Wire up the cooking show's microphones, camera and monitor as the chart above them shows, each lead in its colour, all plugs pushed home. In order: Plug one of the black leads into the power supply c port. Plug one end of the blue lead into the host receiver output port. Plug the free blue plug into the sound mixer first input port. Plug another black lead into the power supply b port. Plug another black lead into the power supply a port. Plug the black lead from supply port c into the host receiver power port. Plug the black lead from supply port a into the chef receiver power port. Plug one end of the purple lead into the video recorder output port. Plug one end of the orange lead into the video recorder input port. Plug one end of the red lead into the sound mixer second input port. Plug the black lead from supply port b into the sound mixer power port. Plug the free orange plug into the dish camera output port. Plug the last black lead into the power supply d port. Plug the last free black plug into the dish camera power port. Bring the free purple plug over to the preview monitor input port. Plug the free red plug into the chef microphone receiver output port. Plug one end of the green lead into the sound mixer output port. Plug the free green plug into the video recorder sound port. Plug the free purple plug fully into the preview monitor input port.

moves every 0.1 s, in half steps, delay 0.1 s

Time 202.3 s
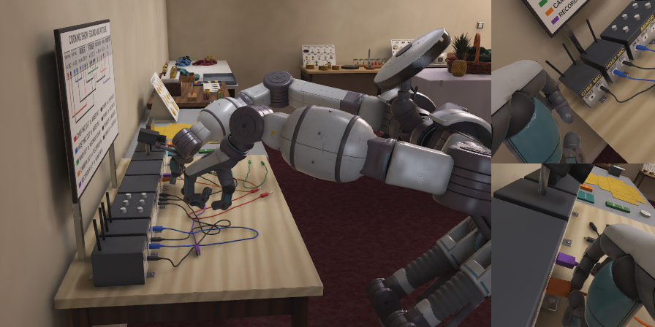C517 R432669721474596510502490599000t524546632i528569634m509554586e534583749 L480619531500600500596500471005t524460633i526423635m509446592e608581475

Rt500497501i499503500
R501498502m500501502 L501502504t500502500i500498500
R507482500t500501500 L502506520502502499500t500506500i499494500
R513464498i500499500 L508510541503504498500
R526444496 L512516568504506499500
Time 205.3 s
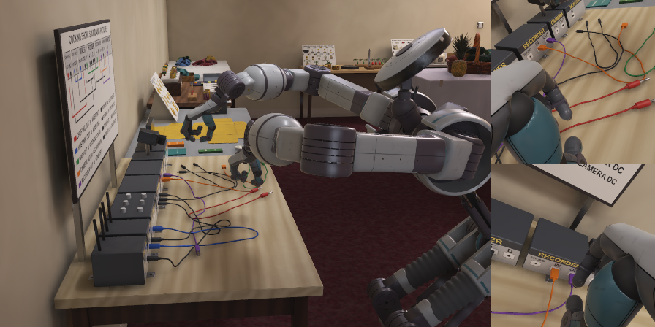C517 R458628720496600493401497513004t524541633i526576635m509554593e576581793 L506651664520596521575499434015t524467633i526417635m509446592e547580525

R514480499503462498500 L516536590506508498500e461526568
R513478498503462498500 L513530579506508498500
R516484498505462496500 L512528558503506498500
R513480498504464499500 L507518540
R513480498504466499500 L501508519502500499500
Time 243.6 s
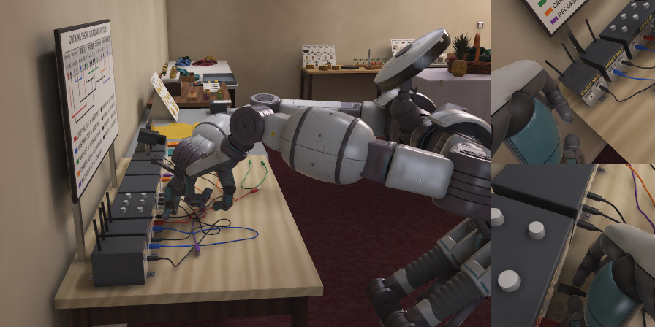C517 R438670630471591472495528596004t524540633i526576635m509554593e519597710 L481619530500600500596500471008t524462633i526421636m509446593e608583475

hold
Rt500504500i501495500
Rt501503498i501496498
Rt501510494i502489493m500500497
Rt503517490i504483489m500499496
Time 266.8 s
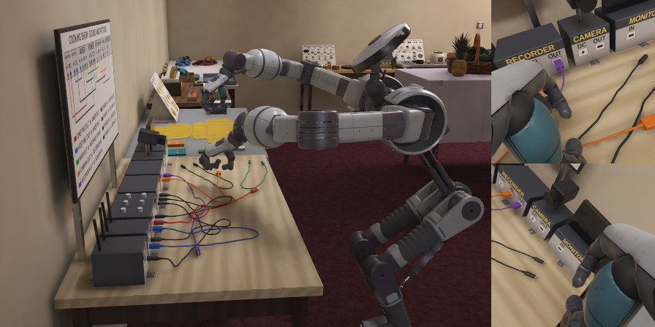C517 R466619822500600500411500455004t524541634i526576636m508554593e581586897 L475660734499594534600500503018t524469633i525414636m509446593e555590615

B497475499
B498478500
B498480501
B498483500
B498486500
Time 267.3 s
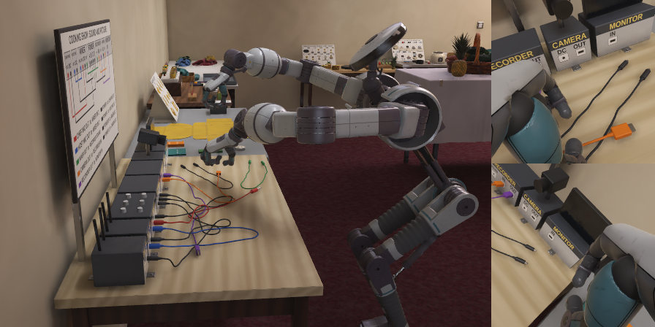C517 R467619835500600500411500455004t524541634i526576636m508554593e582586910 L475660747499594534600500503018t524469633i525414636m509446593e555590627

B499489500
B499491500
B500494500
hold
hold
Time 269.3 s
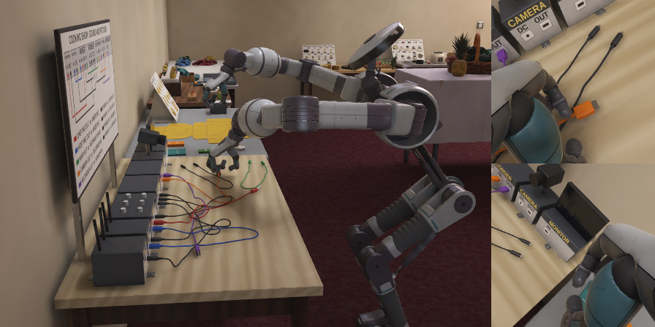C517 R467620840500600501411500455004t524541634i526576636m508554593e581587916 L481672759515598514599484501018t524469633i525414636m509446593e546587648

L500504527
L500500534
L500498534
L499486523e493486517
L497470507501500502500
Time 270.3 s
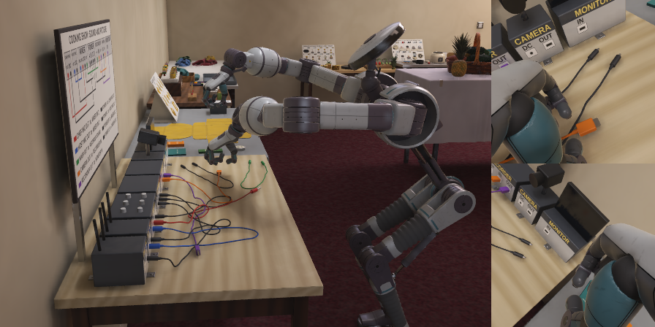C517 R467619840500600500411500455004t524541634i526576636m508554593e582586916 L477664762507597524600492501018t524469633i525414636m509446593e547587645

L487486482514500509500
L494494492
hold
L500500500501500502500
hold
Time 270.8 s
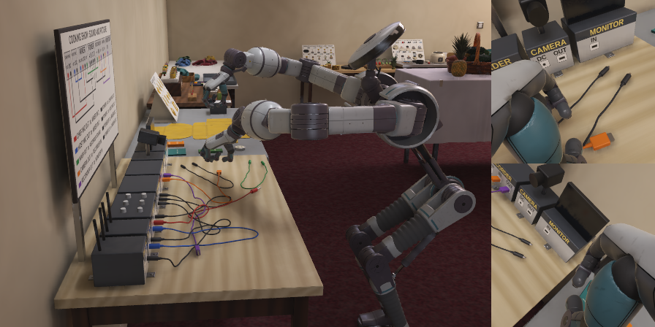C517 R467619840500600500411500455004t524541634i526576636m508554593e582586916 L474660758500594534600500501018t524469633i525414636m509446593e552590638

L500500500
hold
hold
L498502501
hold
L498500501
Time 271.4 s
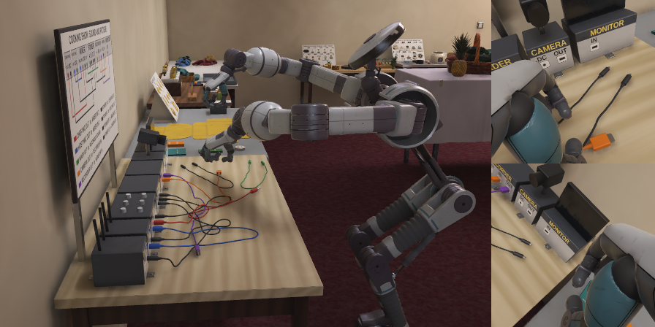C517 R467619840500600500411500455004t524541634i526576636m508554593e582586916 L473661758500594534600500501018t524469633i525414636m509446593e552590637

hold
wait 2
L501510509500508500500t500499500i500501500
L503520518500516500500t500495499i501505498m500500499
L502530526500524500500t500499500i500502500m499500500
L501534529500528500500t500498499i500503499
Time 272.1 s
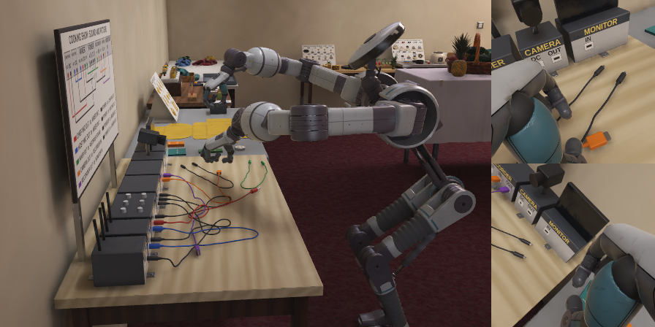C517 R467619840500600500411500455004t524541634i526576636m508554593e582586916 L474663760501594534600500496016t524467633i525416635m509446593e551591638

L503536528500528500500t501492497i501508497m500500497e487514517
L502536523500524500500t500500501i500501500m501500500e489508515
L501536519502516499500t500498500i500503500m501500499
L501536512502510499500t499504502i499496502m500500502
L501536504
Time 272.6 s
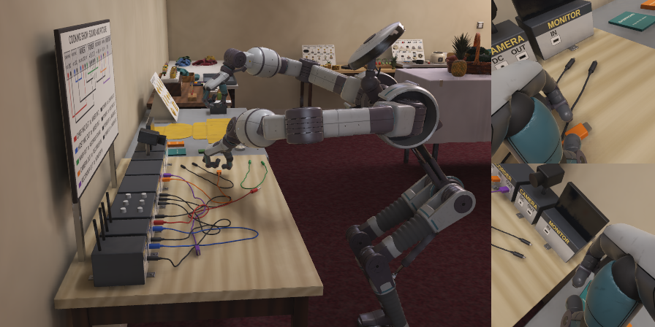C517 R467619840500600500411500455004t524541634i526576636m508554593e582586916 L475671767509594532597500474010t524464633i526420634m509446592e548594642

L500528500
L500516500t500501500
L499506498i500499500
hold
Lt500501501
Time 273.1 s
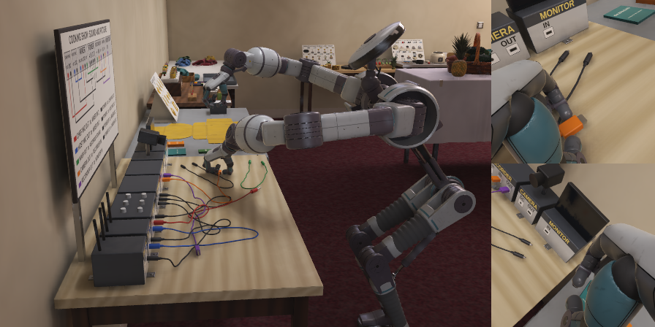C517 R467619840500600500411500455004t524541634i526576636m508554593e582586916 L475677768510594533596500472013t524465633i526418635m509446593e548598643

Lt500499501i500501501
Lt499496501i500504501
hold
L500506500t500496500i501505500
Lt500498500i501505500
Lt500502500i500501500
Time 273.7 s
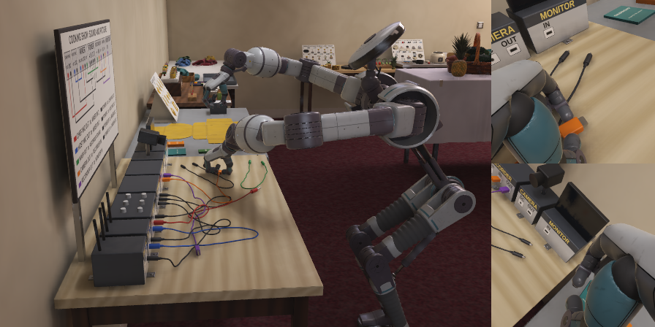C517 R467619840500600500411500455004t524541634i526576636m508554593e582586916 L475677768510594533596500472007t524462633i526422635m509446593e548598643

Lt500495498i501507497m500500498
Lt501486494i502514493m500501496
L500504500t502481492i504519490
L500496500t502481492m500500496
L500488500i502518490m500500496
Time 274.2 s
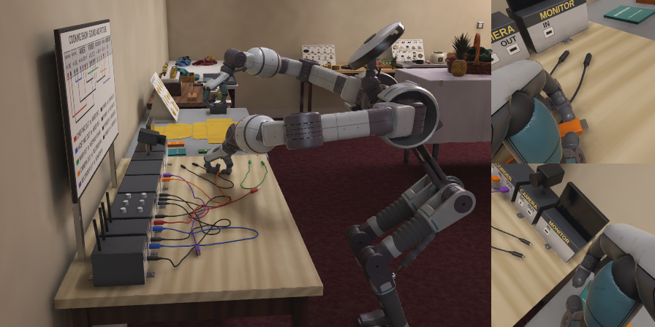C517 R467619840500600500411500455004t524541634i526576636m508554593e582586916 L475677768510594533596500472003t524460632i531426635m509447589e548598643

L499474498t502483493i497516491m500500496e502480499
L500462500t502487494i496513493m500500496e503470498
L500454500t502492497i498510495m500500496
L500454500t503493497i501509495m500500496
L500470500m500500496
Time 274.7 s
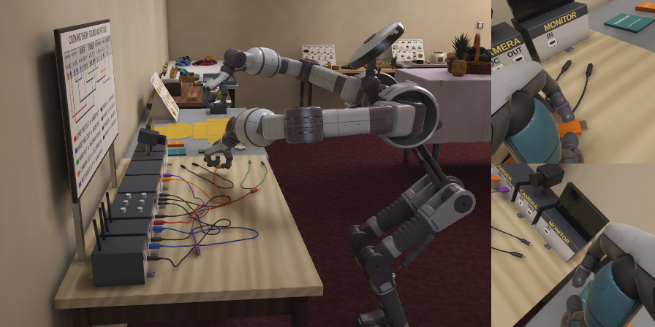C517 R467619840500600500411500455004t524541634i526576636m508554593e582586916 L475669767510594533596500472004t523460632i527425636m509446582e548594642

Lt502492497m500499497
hold
L500500500m500498499
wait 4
L499498498
hold
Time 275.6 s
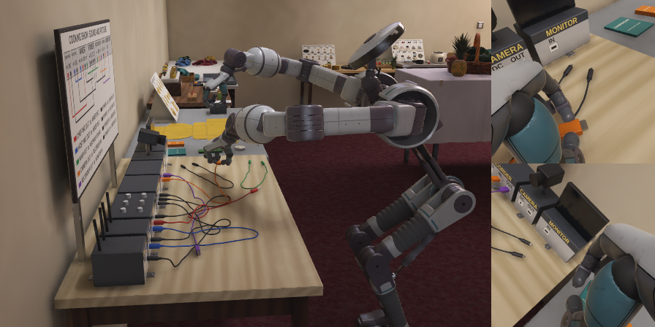C517 R467619840500600500411500455004t524541634i526576636m508554593e582586916 L475666767510594533596500472005t523460632i528425635m509444578e549592642

hold
hold
L496486501500492500500
L490470500500484500500t500492497
L484450499501474502500t500491496i501510495e497474510
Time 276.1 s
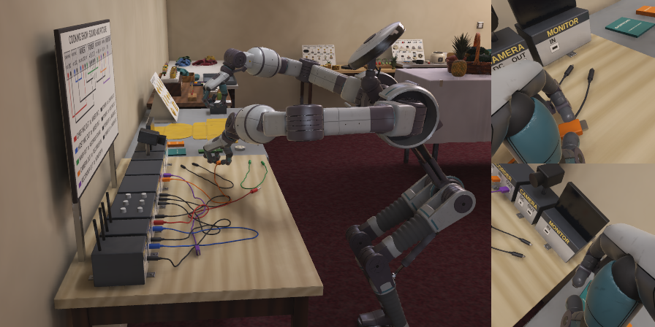C517 R467619840500600500411500455004t524541634i526576636m508554593e582586916 L474665767509594533597499474005t523460632i528425635m509444578e549592642

L482442499501468502500t501489495i501512494e497466512
L477440499500462500500t502487495i502514493e492464520
L476448500500460500500t503485494i503516492e489472525
L476462500500460500500t502483492i503518490e485480531
L476476500500460500500t503481491i503519489e485482531
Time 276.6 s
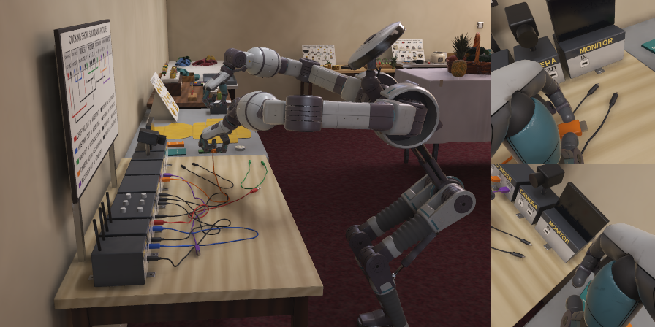C517 R467619840500600500411500455004t524541634i526576636m508554593e582586916 L469651767499593536600500503004t522460632i528425636m509444578e548584645

L476486500500460500500e485482533
L476492500500460500500i504519488e481490539
L476498500501460502500e481490541
L477504502498460501500e479496545
L474502502498460501500e478496548
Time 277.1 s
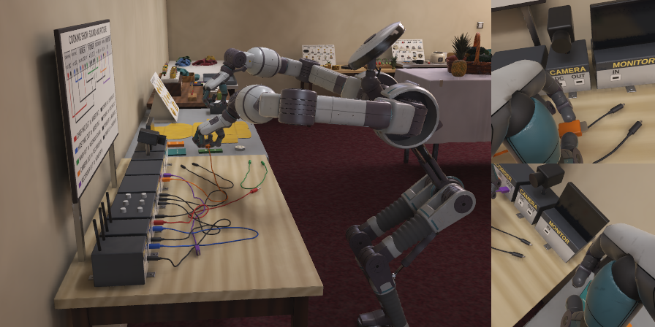C517 R467619840500600501411500455004t524541634i526576636m508554593e582586916 L462647767487593535593499538004t522459632i530425636m509444578e543581654

L476502500498460501500e478500551
L477502502498460501500e479498552
L477500502498460501500e477496561
L475502503500460500500e479498560
L475504503500460500500e481502559
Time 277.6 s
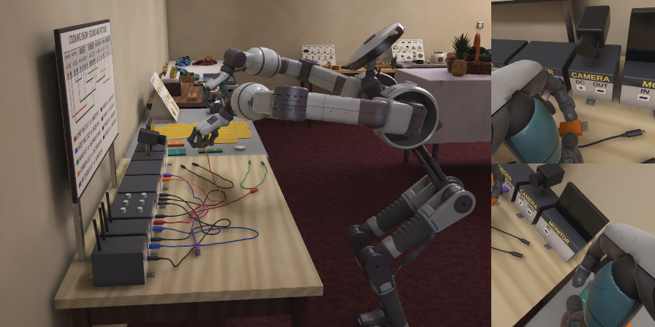C517 R467619840500600501411500455004t524541634i526576636m508554593e581586916 L455647767475593528574500567004t522459632i531426636m509444578e538581667

L475504503498460501500e480508561
L474502502498460501500e481508563
L474504502498458501500e484508563
L474504502500458503500e483510569
L475514503498460501500e485516571
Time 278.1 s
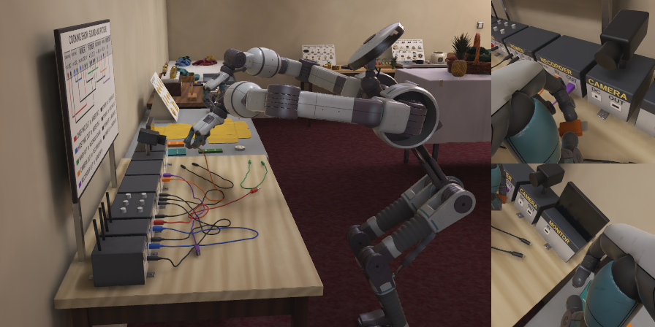C517 R467619840500600500411500455004t524541634i526576636m508554593e582586916 L448648766466592518546499589004t522459632i531426636m509444578e534582681

L475524503498460501500
L474536504498460501500
L475544503498462501500
L477548502498464501500
L480544502500468503500
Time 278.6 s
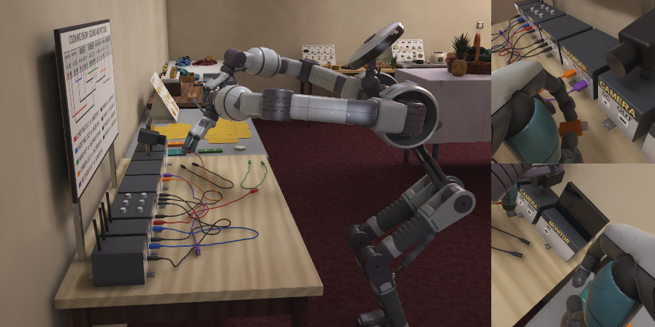C517 R467619840500600501411500455004t524541634i526576636m508554593e582586916 L442654766461592505512500599004t522459632i531426636m509444578e530590699

L485536503500476503500
L490524503498484501500
L496512501498490501500t504484492i499517490
Lt504488494i498514492m500500499
Lt503492496i497510494m500499498
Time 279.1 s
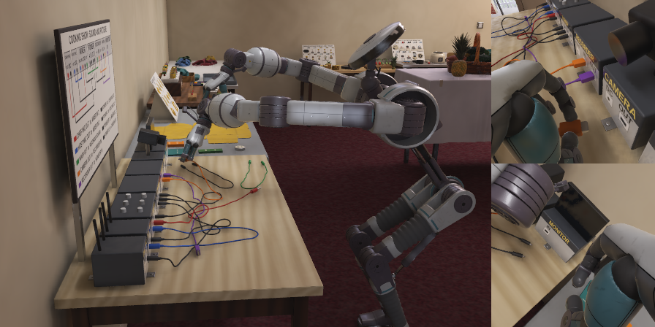C517 R467619840500600501411500455004t524541634i526576636m508554593e582586916 L438662767460591497492500600004t522459632i531426636m509444578e529597711

Lt503493497i499509495m500500499
hold
Lm500500501
hold
hold
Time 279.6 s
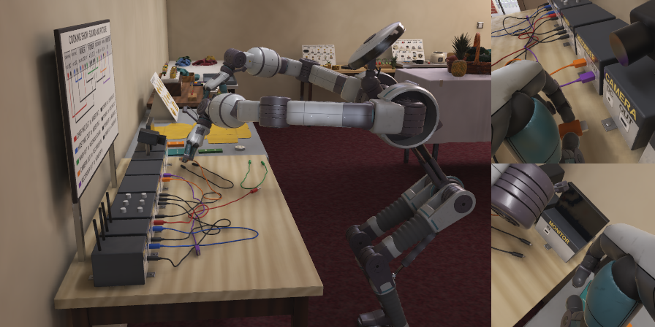C517 R467619840500600500411500455004t524541634i526576636m508554593e582586916 L438662767459591496492500600005t523460632i528426635m509444577e529597711

hold
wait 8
Lt501492497
hold
hold
hold
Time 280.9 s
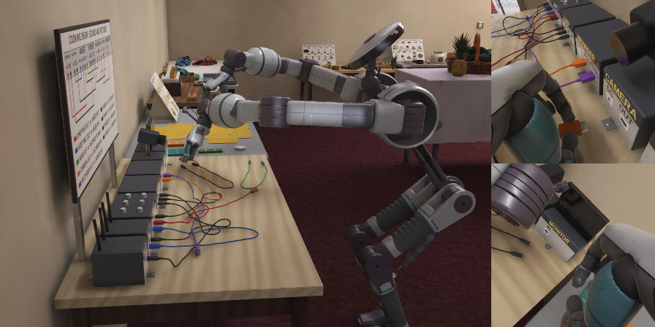C517 R467619840500600500411500455004t524541634i526576636m508554593e582586916 L438662767459591496492500600005t522460632i528426635m509444578e529597711

hold
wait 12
Lt501492497
hold
hold
hold
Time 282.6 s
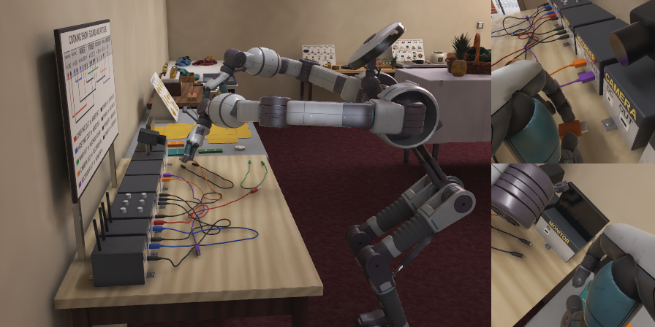C517 R467619840500600500411500455004t524541634i526576636m508554593e582586916 L438662767459591496492500600005t522460632i528426635m509444578e529597711

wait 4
L499500498
L498500497
L499500496 B500498500
L501500494 B500497500
L500500493 B500496500
L500500493 B499496500
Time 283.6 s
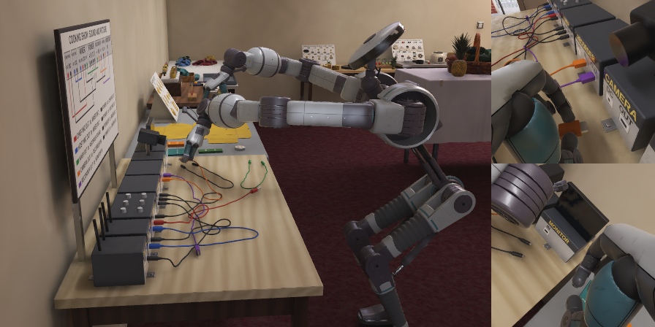C517 R467619841500600501411500455004t524541634i526576636m508554593e581586916 L438662766459591496492500600005t522460632i528426635m509444578e529597711

L499500488t501493498 B499495500
L501500487 B499494500
L499500486 B500493500
L499500486 B499492500
L500500483 B499491500
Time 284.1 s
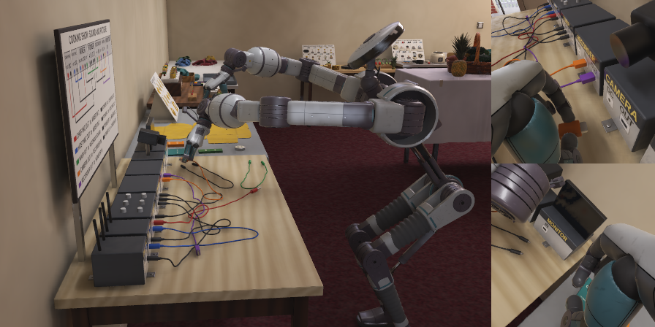C517 R467619843500600500411500455004t524541634i526576636m508554593e582586919 L438662766459591496492500600005t521460632i528426635m509444578e529597710

L501500482 B499491500
L500498480 B499490500
L499500478 B499490500
L500500476 B499489501
L500500476 B499488500
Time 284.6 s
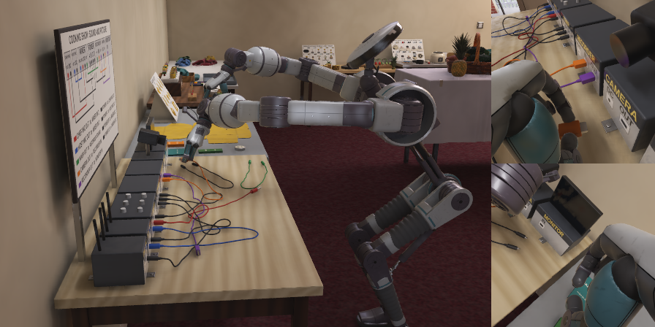C517 R467619848500600500411500455004t524541634i526576636m508554593e582586924 L438662766459591496492500600005t521460632i528426635m509444578e530597710

L498500474 B499487500
L501500474 B499486500
L500500473 B498486501
L500500470 B498486500
L499500468e504492472 B498485500
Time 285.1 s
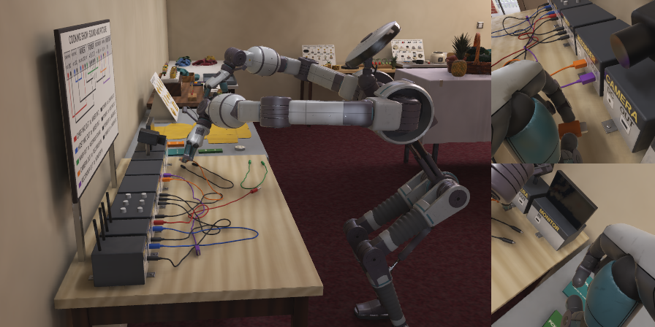C517 R467619855500600500411500455004t524541634i526576636m508554593e582586931 L438662766459591496491500600005t521460632i528426635m509444578e530597710

L500500466e503492473 B499484500
L499500468e504494472 B499484500
L498500467e504494472 B498484500
L500500466 B498483500
L500498463 B498483501
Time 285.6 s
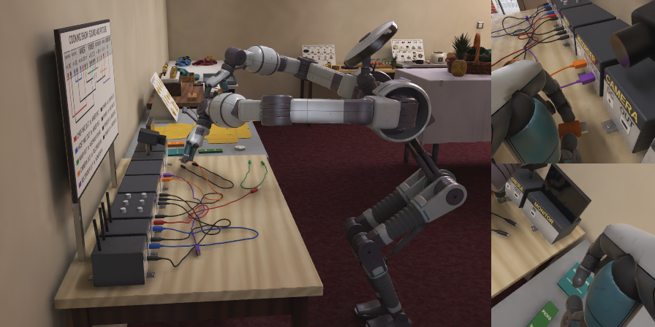C517 R467620863500600500411500455004t524541634i526576636m508554593e582586939 L438662766459591496492500600005t521460632i528426635m509444578e531596711

L501500464 B498483500
L500502466 B498483500
L500502463 B498482500
L499498464 B498482500
L500500463 B498482500
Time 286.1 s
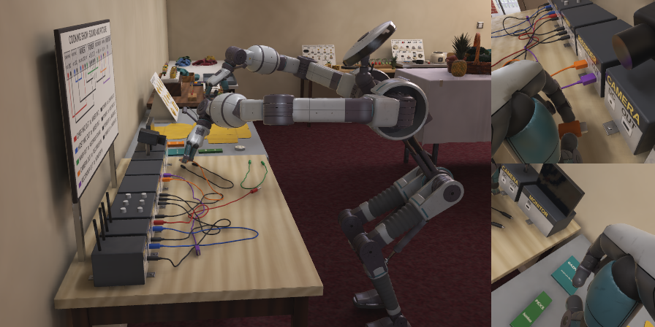C517 R467619872500600500411500455004t524541634i526576636m508554593e582586948 L438662765459591496491500600005t521460632i528426635m509444578e533596712

L500500463e507492473 B499482500
L499500461 B499481501
L499500461 B498481501
L500500463 B498482500
L500498463 B498482500
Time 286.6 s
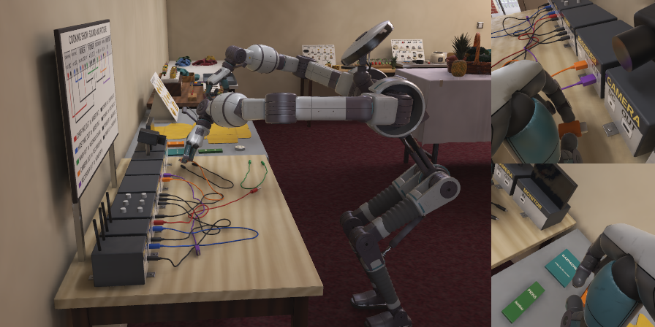C517 R467619881500600500411500455004t524541634i526576636m508554593e581587957 L438662764459591496491500600005t521460632i528426635m509444578e535595714

L500498463 B498482500
L500502463e510494473 B498482500
L499502464e510492476 B498482500
L500500466 B498482500
L500498463 B498483500
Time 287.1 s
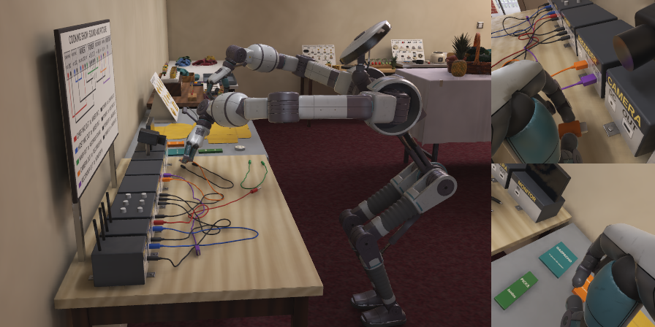C517 R467619891500600500411500455004t524541634i526576636m508554593e582587966 L438662764459591496491500600005t521460632i528426635m509444578e538594716

L501500464 B498483500
L500500466 B498484500
L498500467 B499484501
L499500468 B499484500
L499500468e509492481 B499484500
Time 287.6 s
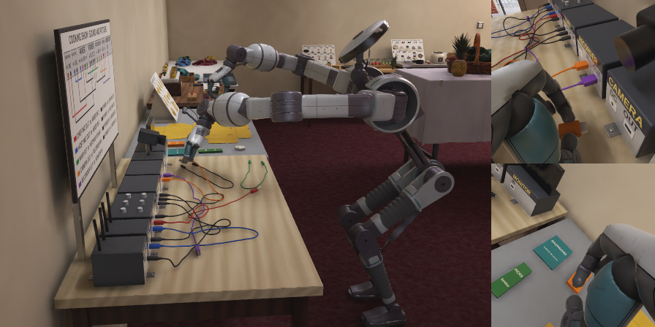C517 R467619899500600500411500455004t524541634i526576636m508554593e582586975 L438662764459591496491500600005t521460632i528426635m509444578e541594719

L500500470 B498485500
L500496473i501510495 B498486500
L502500472t501493498i501509495 B498487500
L500500473 B499487500
L500502473 B499488501
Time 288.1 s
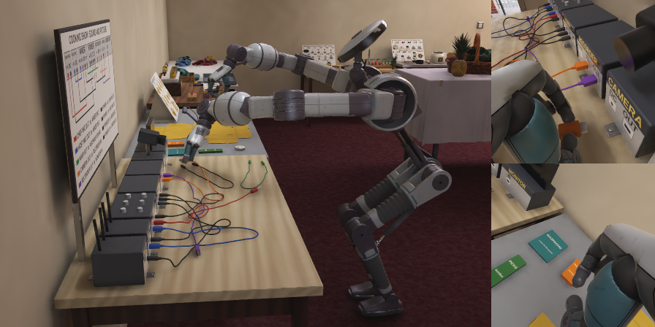C517 R468619907500600500411500455004t524541634i526576636m508554593e582587983 L438662764459591496491500600005t521460632i527426635m509444578e543594721

L500500476 B499488500
L501500477 B499489500
L499498478 B499489500
L499500481e506494491 B499490500
L499502481 B499491500
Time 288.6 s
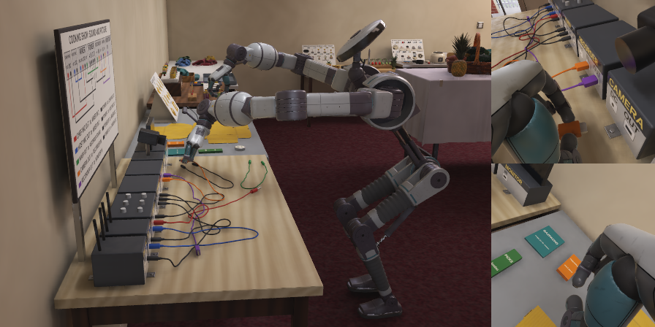C517 R467619913500600500411500455004t524541634i526576636m508554593e582587989 L438662763459591496491500600005t520460632i527426635m509444578e545594723

L501500484 B499492500
L501500484 B499493500
L499500486 B499494500
L501500487 B500495500
L500500490 B500495500
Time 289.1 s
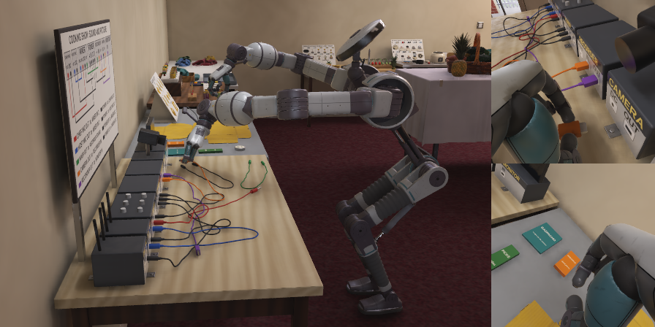C517 R468619917500600500411500455004t524541634i526576636m508554593e582586993 L438662763459591496491500600005t520460632i527426635m509444578e547593725

L500500493 B500496500
L499500496 B499497500
L500498497 B499498500
L500498497 B500498500
L500500497
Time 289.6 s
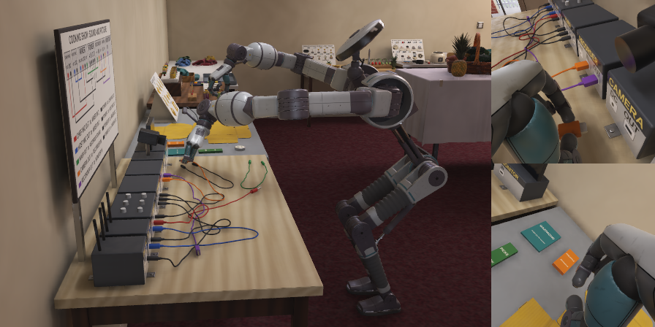C517 R467619919500600500411500455004t524541634i526576636m508554593e582586995 L438662763459591496491500600005t520460632i527426635m509444578e547594726

hold
hold
hold
hold
hold
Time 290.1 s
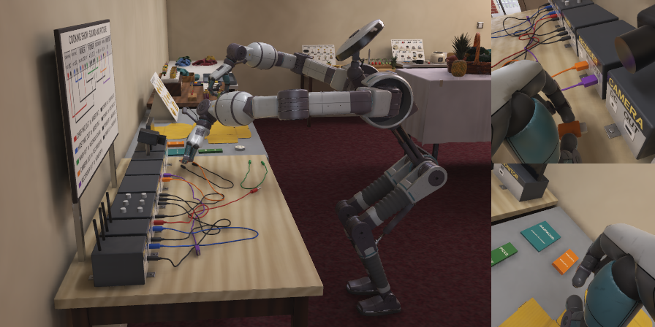C517 R467619919500600500411500455004t524541634i526576636m508554593e582586995 L438662763459591496491500600005t520460632i527426635m509444578e547594726

hold
hold
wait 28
L484508505499494496500
L464516509500488493500
L451522514497484490500t502492497i502510494
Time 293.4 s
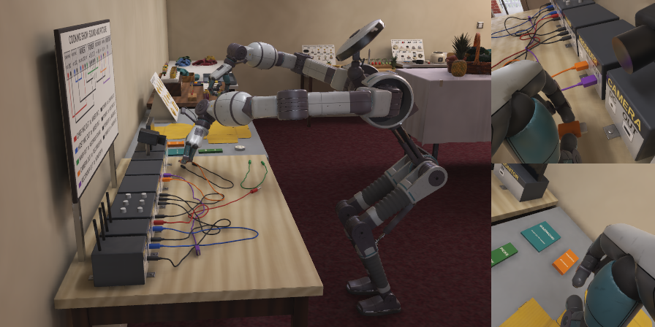C517 R468619919500600501411500455004t524541634i526576636m508554593e582586995 L436663764461592495489500599005t520460632i527426635m509444578e546594727

L449524512497484490500t502490496i502512493
L457520509498490494500t502488495i502514492
L467514502499494498500t502486494i502516491
L482508499t503484493i503517489
Lt503482492i504519488
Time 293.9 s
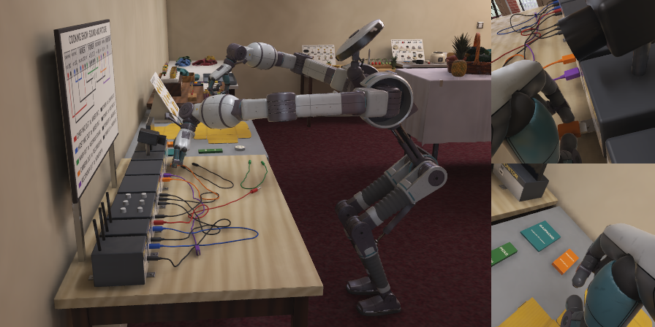C517 R467619919500600501411500455004t524541634i526576636m508554593e582586995 L425668765468594491479503598005t520460632i527426635m509444578e538600745

Lt503485494i503516490
Lt502489496i502513492m500500499
Lt502493498i502510495
hold
Lm500500501
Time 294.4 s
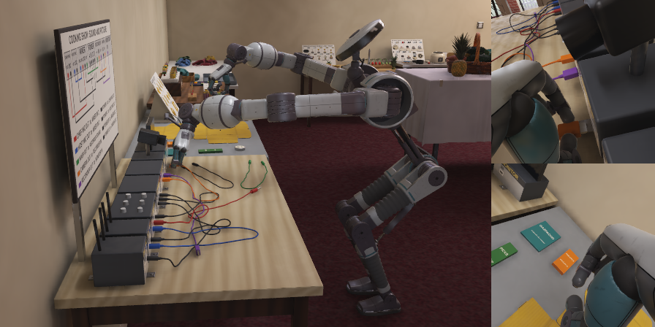C517 R467619919500600500411500455004t524541634i526576636m508554593e582586995 L425668765467594490479503598005t520460632i527426636m509444577e537600746

hold
L500500503
Le500494503
hold
hold
hold
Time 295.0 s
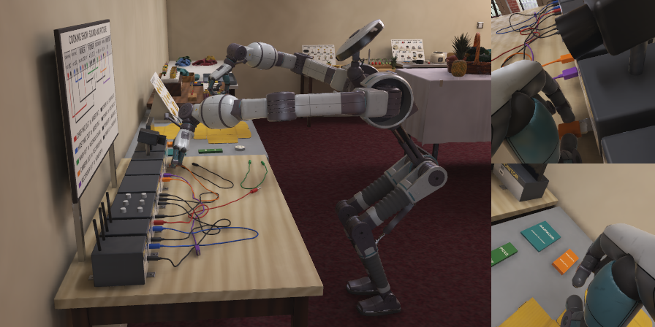C517 R467619919500600500411500455004t524541634i526576636m508554593e582587995 L425668766467594490479503598005t520460632i527426636m509444578e537600747

hold
hold
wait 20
L494500499500498497500
L489498498499498496500
L487498499499498496500
